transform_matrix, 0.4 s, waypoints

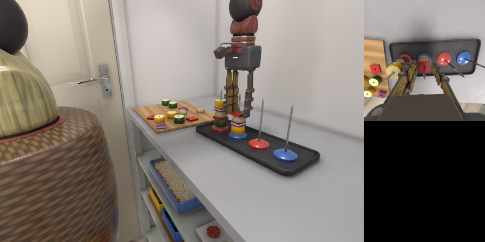R 537 -225 99, 0 0 -100, -25 -97 0, 45. Camera -20 -510 279, 69 65 -33, 68 -74 -3
matrix: 0.967 -0.253 0.003 0.537 -0.253 -0.967 0.000 -0.225 0.003 -0.001 -1.000 0.099; gripper: 0.045

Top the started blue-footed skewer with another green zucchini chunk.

matrix: 0.967 -0.253 0.004 0.538 -0.253 -0.967 0.000 -0.223 0.003 -0.001 -1.000 0.150
